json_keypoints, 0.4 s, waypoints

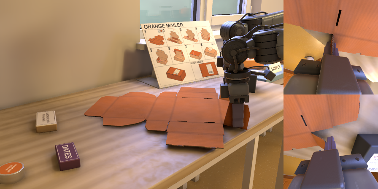R 268 -148 825, 0 0 -100, 4 -100 0, 0. L 246 150 803, -10 1 -99, 4 -100 -1, 6. Base. Camera 326 965 1133, 23 -92 -30, -97 -24 0
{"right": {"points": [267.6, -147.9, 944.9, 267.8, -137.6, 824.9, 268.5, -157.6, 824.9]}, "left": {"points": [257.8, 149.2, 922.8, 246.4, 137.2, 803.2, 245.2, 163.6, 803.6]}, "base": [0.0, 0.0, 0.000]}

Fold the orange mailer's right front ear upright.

{"right": {"points": [265.7, -101.2, 956.8, 266.2, -92.7, 836.7, 267.0, -113.0, 837.0]}, "left": {"points": [256.7, 148.0, 923.1, 246.7, 138.8, 803.5, 246.0, 158.8, 803.7]}, "base": [0.0, -0.1, 0.000]}
